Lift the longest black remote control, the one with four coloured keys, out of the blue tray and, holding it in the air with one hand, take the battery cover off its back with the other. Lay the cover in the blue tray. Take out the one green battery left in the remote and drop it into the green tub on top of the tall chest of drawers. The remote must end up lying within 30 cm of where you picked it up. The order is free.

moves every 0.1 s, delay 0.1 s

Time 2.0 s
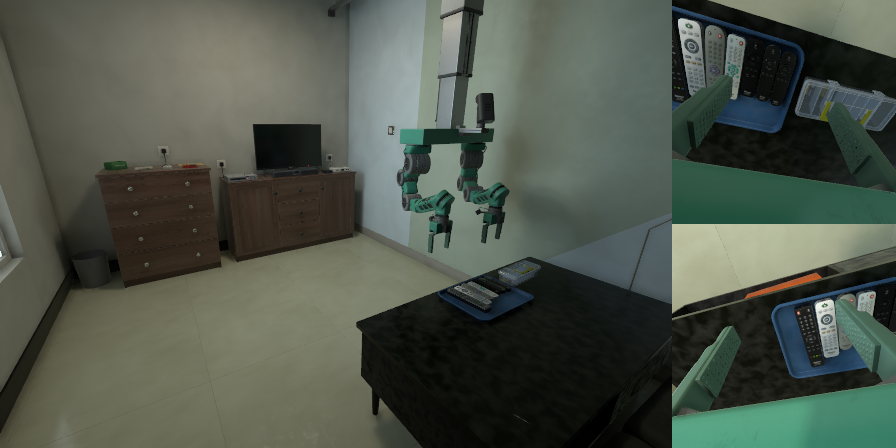C517 R624644597500600500586500550104e610605687 L696639614500600500586500550104e709597706

hold
B503497499
B509491497
B519482495
B528473493
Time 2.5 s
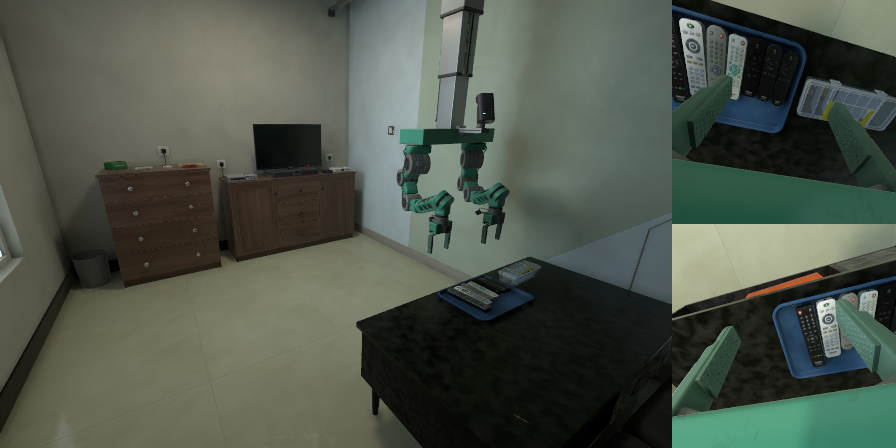C517 R623644595500600500587500550104e610605685 L695639612500600500587500550104e708597703

B536466491
B541460489
B545456488
B545456488
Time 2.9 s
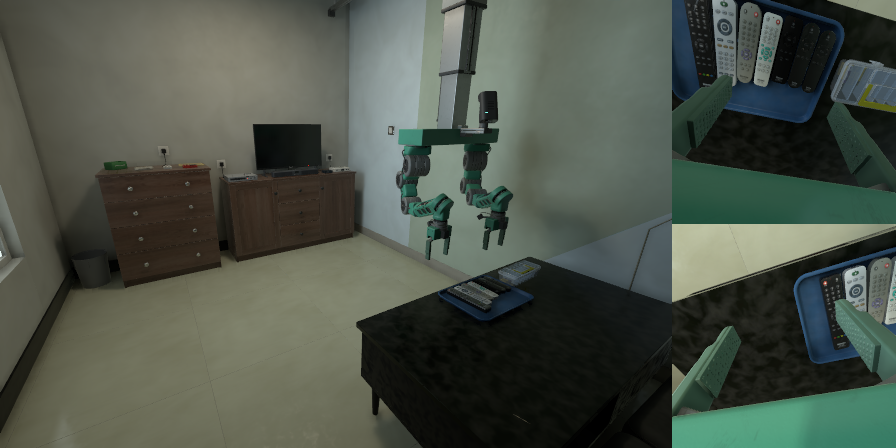C517 R614644573500600500588500547104e604605667 L687639589500600500588500547104e703597683

B545457488
B542459489
B537463490
B531470492
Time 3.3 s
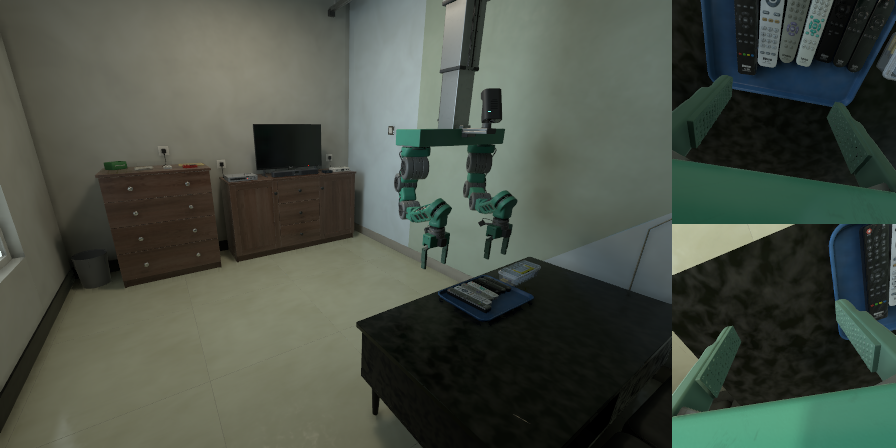C517 R603644549500600500590500544104e596605643 L676639562500600500590500544104e696597656

B522479494
B513488496
hold
hold
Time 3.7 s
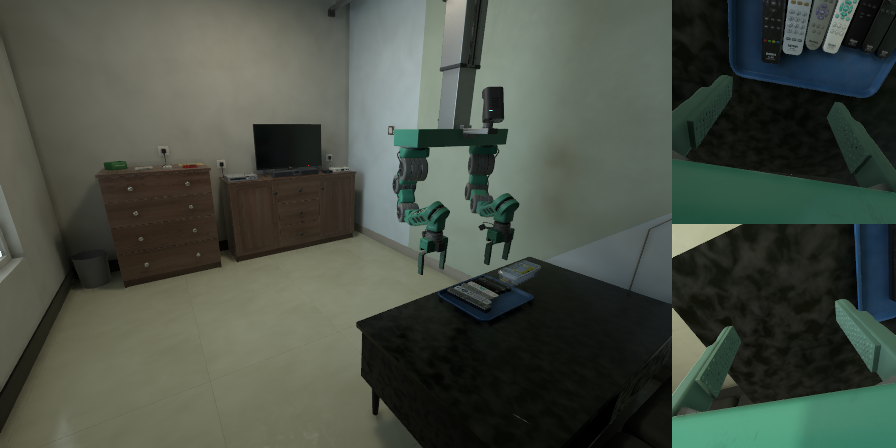C517 R597644538500600500590500543104e591605631 L671638550500600500590500543104e691597641

hold
hold
hold
hold
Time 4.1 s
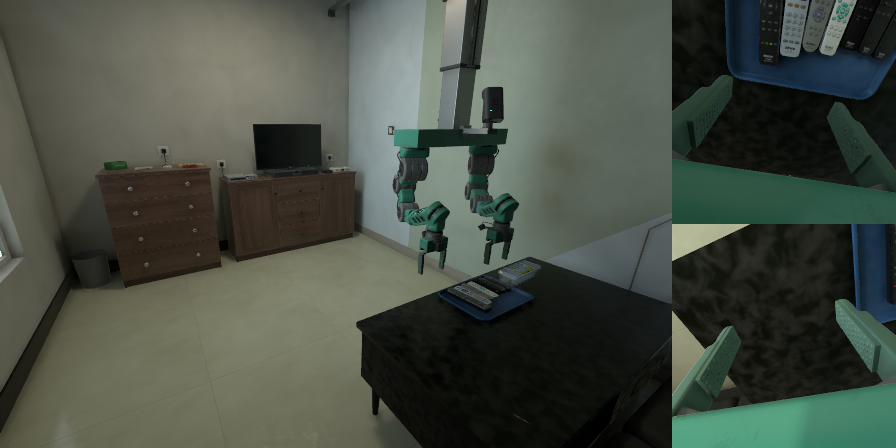C517 R597644540500600500590500543104e592605631 L671639552500600500590500543104e691597641

hold
hold
hold
hold
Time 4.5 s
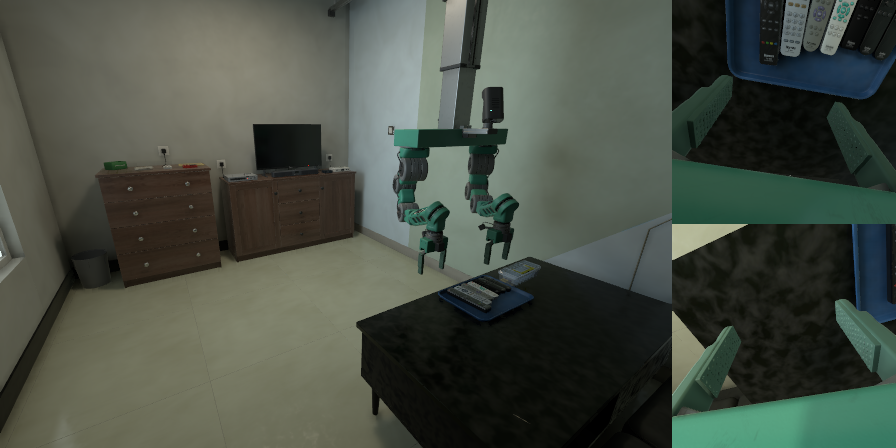C517 R597644540500600500590500543104e592605631 L671639552500600500590500543104e691597641

R502497497499498500460
R506494493498495499460 L500500500500500500460
R511488487497492498460 L500501500500502500460
R514483482496489497500 L500502499500504500460
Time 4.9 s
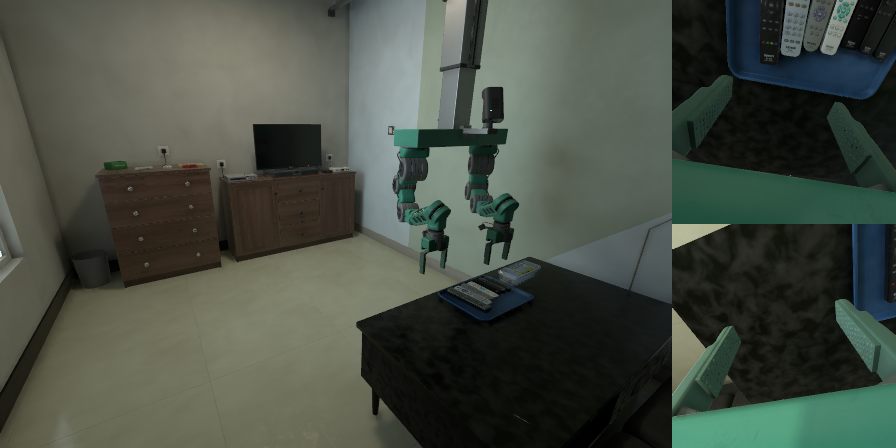C517 R599642538501600498588500547103e591605630 L671639551500600500590500543104e691597641

R519478477495485497460 L500503499500507500500
R522476475495483496460 L499503499500510500500
R523474474495482495460 L499505498500514500460
R523474474494482495460 L499506498500516500461
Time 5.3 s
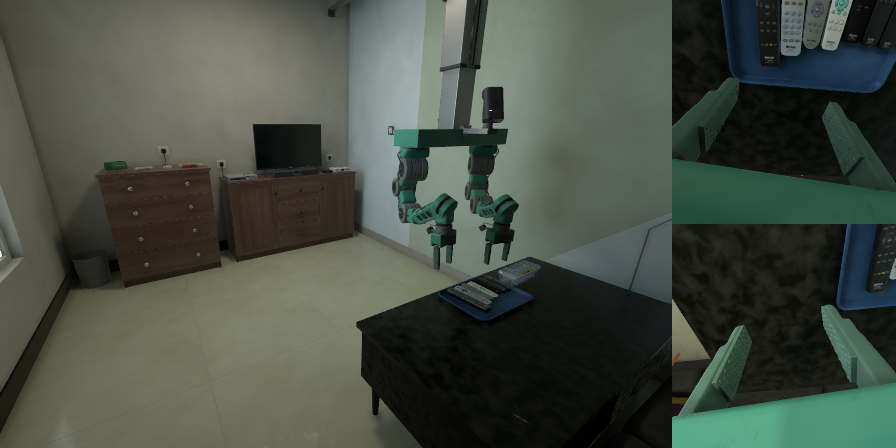C517 R607633528507600493576500565071e592603622 L671640551500600500595500532086e691598641

R524474474494482494500 L499508498500518500500
R524475474495482494500 L499507499500519500500
R523474474496482494500 L499508499500519500500
R523474475496482494500 L499507498500519500500
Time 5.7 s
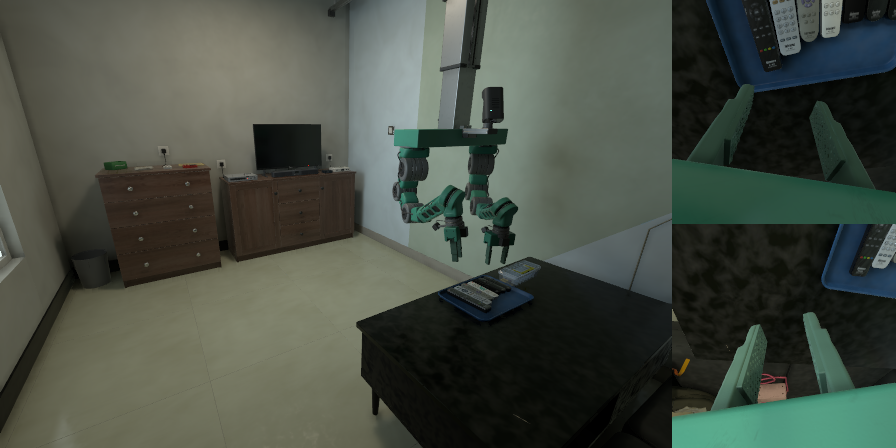C517 R616623518517598489557500582036e594600612 L670643551500600500600500506056e691599640

R521476478496484494500 L499508498500519500500
R518480482497487494500 L499508498500519500500
R513486487498490496500 L499508498500519500500
R508491491499493497500 L499507498500519500500
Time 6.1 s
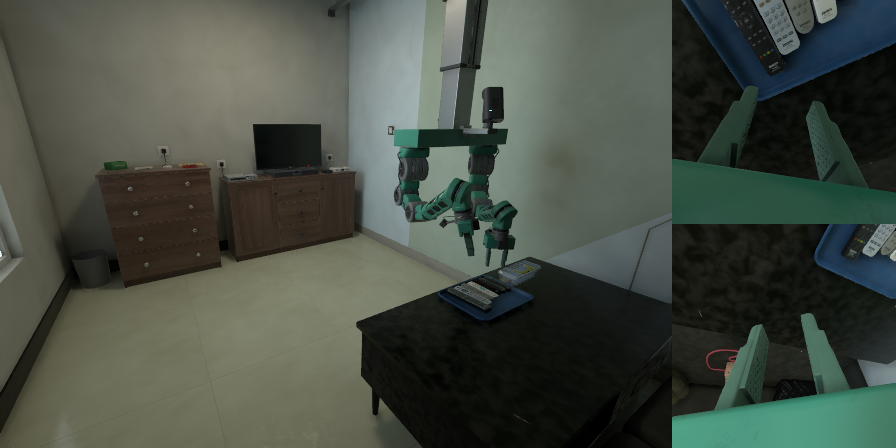C517 R625613509527596489538500593036e595595601 L670646550500600500598500479052e691601640

R504495496 L499507499500519500500
L499508499500519500500
L499508499500519500500
L499507498500519500500
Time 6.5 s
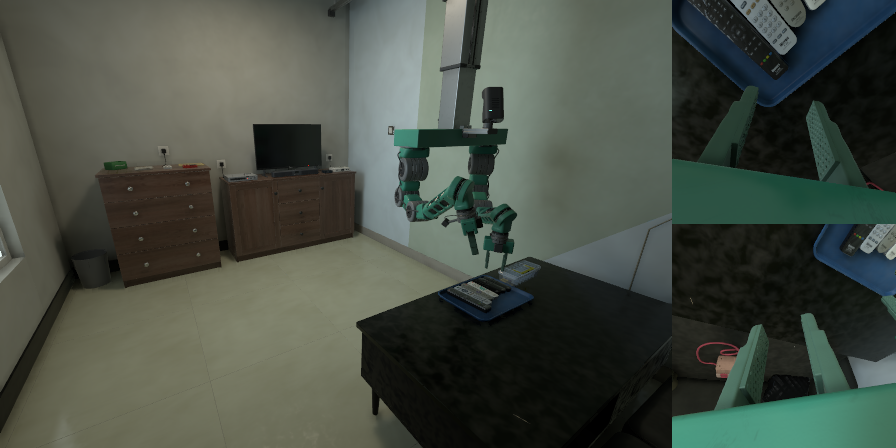C517 R626611507529595490534500594036e596594597 L670649549500600500588500452052e691603639

R500500499 L499507498500519500500
L499508498500519500500
L499508498500519500500
L499507498500519500500
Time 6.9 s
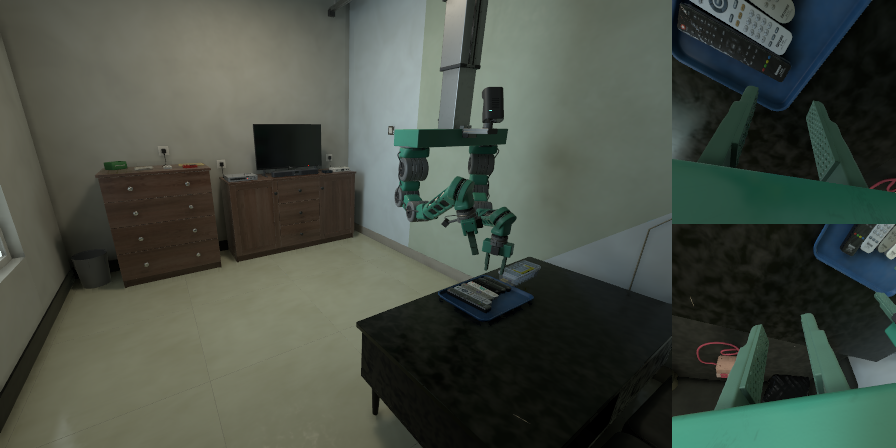C517 R626612507529595490534500594036e596594597 L669653548500600500572500430052e690605639

L499507498500519500500
Re500499500 L499508499500519500500e500508499
L498508499500519500500
L498508499500519500500
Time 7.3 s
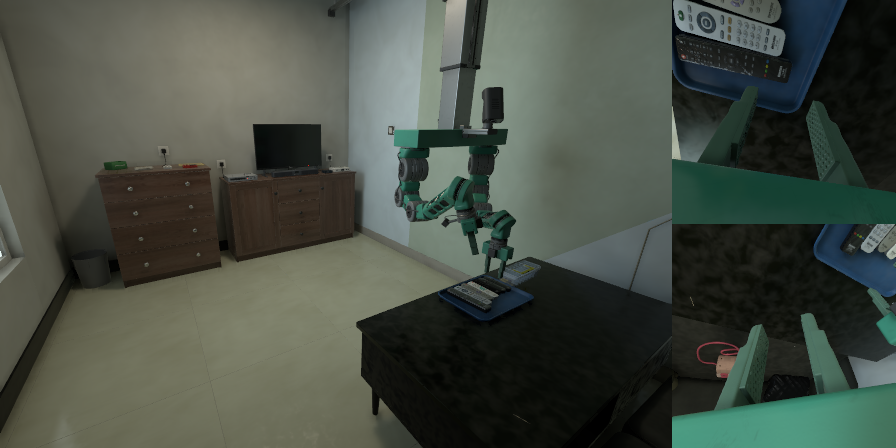C517 R626612507529595490534500594036e596594597 L669656547500600500550500413052e690607638

L499506498499519500500
L500507498500519500500
L499508498500519500500
L499508498500519500500
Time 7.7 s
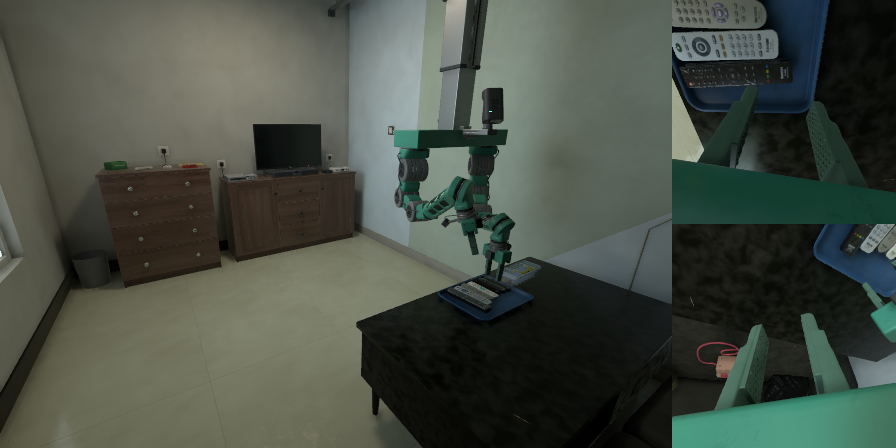C517 R626612507529595490534500594036e596594597 L668659547500600500524500403052e690609638

L499508498500519500500
L499507498500519500500
L499507498500519500500
L498507498500519500500
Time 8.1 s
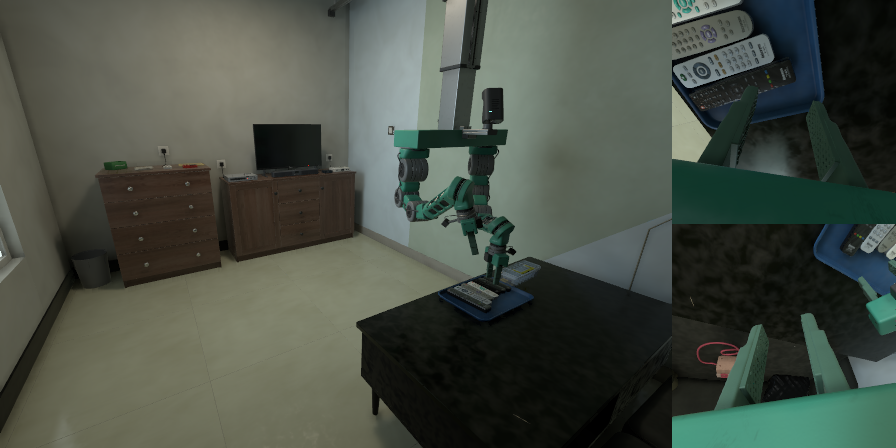C517 R626612507529595490534500594036e596594597 L668662546500600500497500400052e690610637

L499508498500519500500
L499508498500519500500
L499507499500519501500
L499507499500519500500
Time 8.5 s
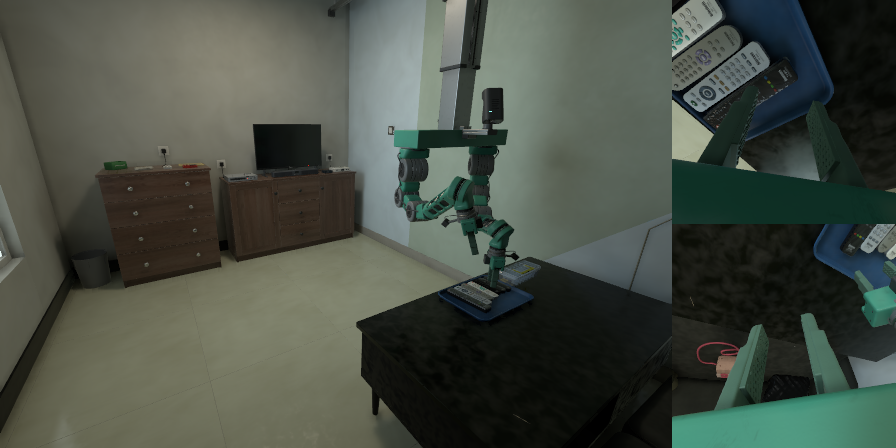C517 R626612507529595490534500594036e596594597 L667665545500600500470500405052e689611636

L499508498500519500500
L498508498500519500500
L499507498500519500500
L499507498499519500500
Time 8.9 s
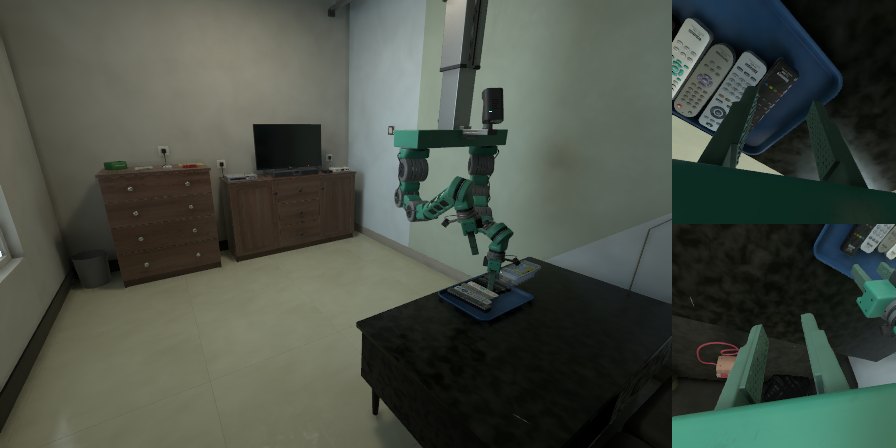C517 R626612507529595490534500594036e596594597 L667668545500600501445501416052e689612636

L499508498499519500500
L499509499500518500500
L499511499500516500500
L499515499500514500500
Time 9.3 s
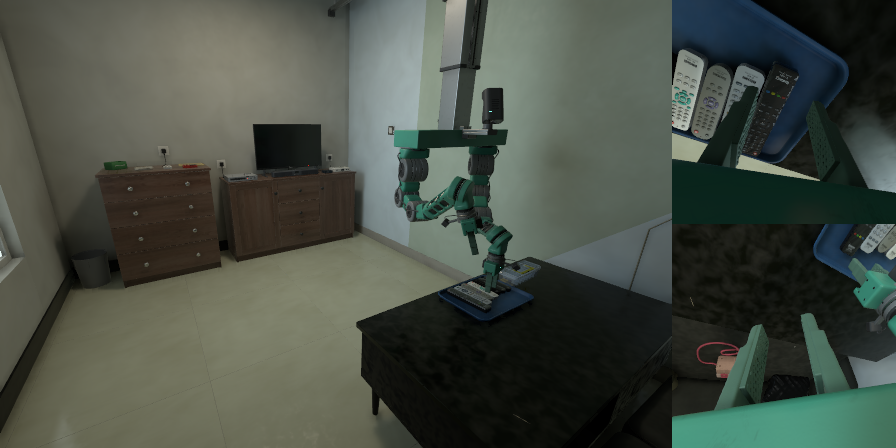C517 R626612507529595490534500594036e596594597 L666672544500600500425500434052e689612636

L499519499500510500500
L500521499500507500500
L500521500500504500500
L500519500
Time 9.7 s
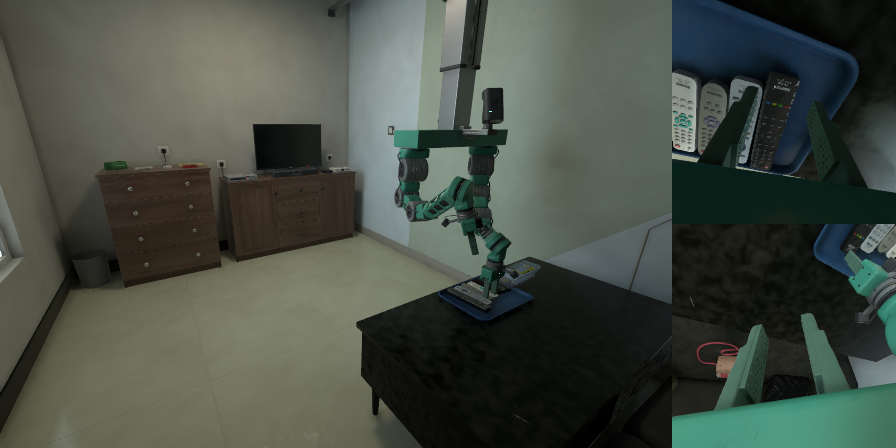C517 R626612507529595490534500594036e596594597 L666680543500600500416500445052e689613635

L500515500
L500510500
L500505500
hold
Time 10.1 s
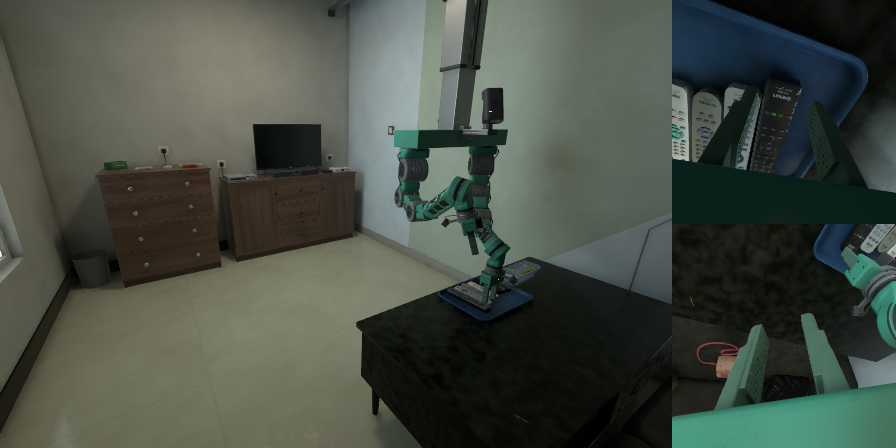C517 R626612507529595490534500594036e596594597 L666685544500600500416500445052e689614635

hold
hold
L501504499
L501508499
L501513498500499500500
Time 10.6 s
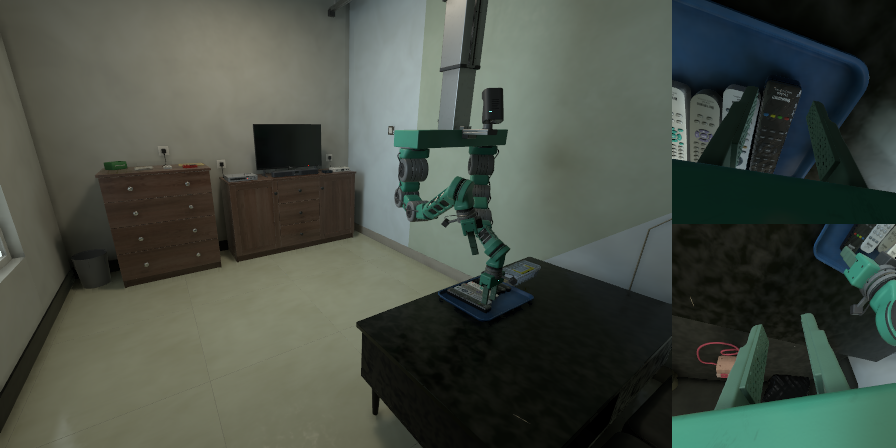C517 R626612507529595490534500594036e596594597 L666686543500600500416500445052e689614635

L501515498
L501517499
L501515500
L500514500
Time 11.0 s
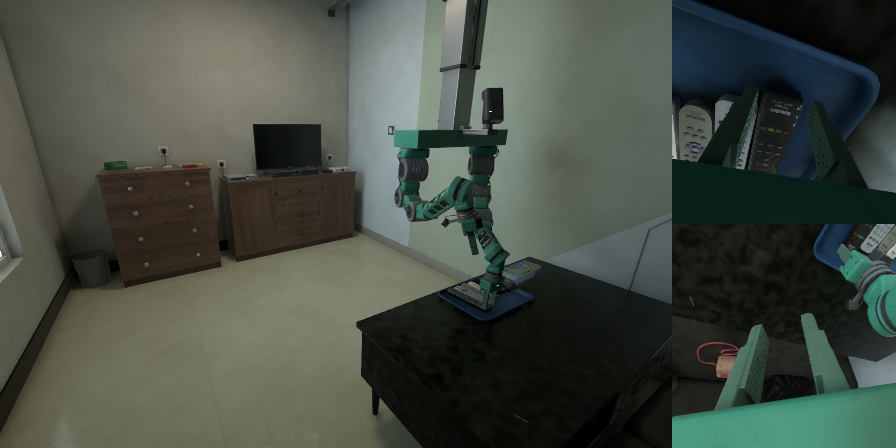C517 R626612507529595490534500594036e596594597 L667692543500600500417500445052e689614633

L500514500
L500511500
L500507500
L500503500
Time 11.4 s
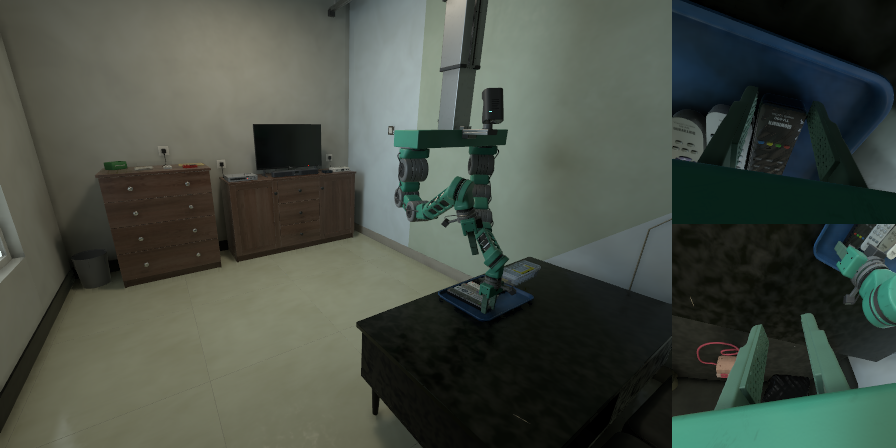C517 R626612507529595490534500594036e596594597 L667698543500600500417500445052e689614632

hold
hold
L500500500500500501487
hold
hold
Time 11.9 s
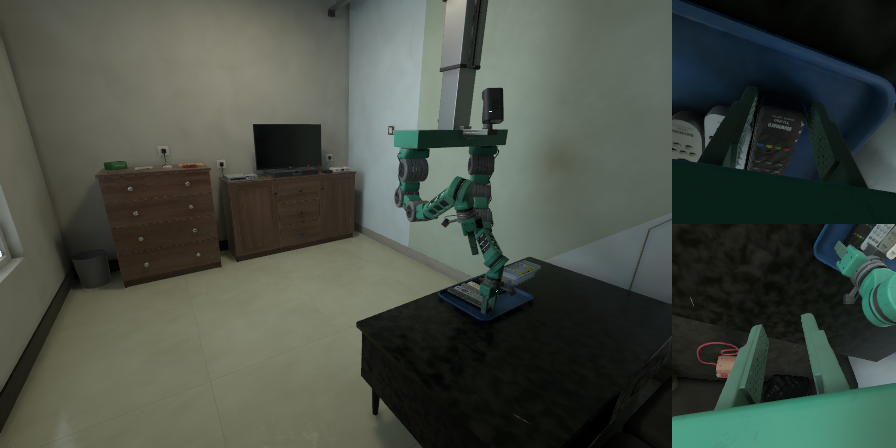C517 R626612507529595490534500594036e596594597 L667698543500600500417500445052e689614632

hold
hold
hold
hold
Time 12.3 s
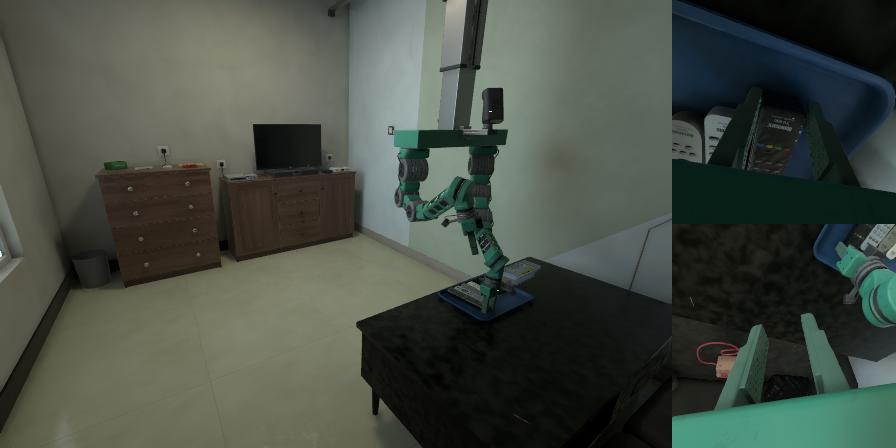C517 R626612507529595490534500594036e596594597 L667698543499600500417499445044e689615632

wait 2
L498500499
L496500497
L494500495
L493500495
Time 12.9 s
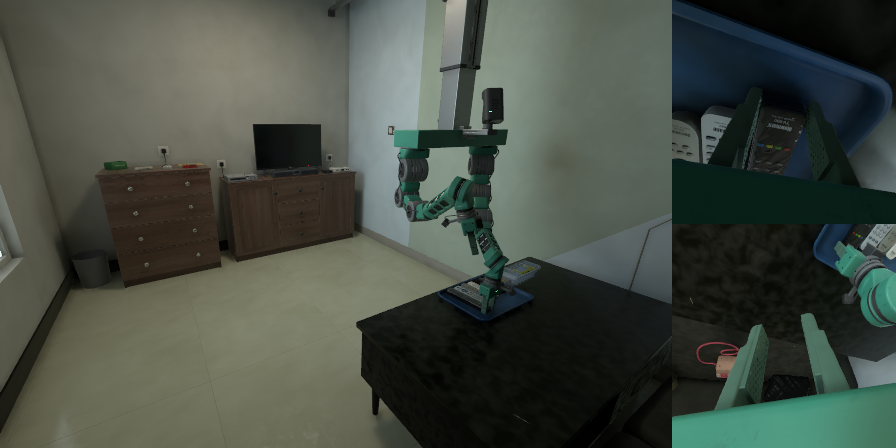C517 R626612507529595490534500594036e596594597 L666698542499600500417500445044e688614632

R500500500 L493500496
L494500497500500500510
L497500498500500500507
hold
